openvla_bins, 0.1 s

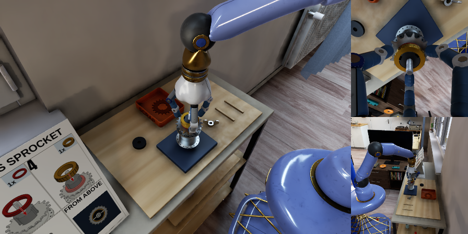R 40 2 648, -2 67 74, 90 34 -28, 57, tips 0 -37 146, 32 18 147, -32 18 146. Camera 635, 2 -66 -75

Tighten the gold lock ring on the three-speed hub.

128 128 128 128 128 128 102 128 128 128 128 128 128 128 128 128
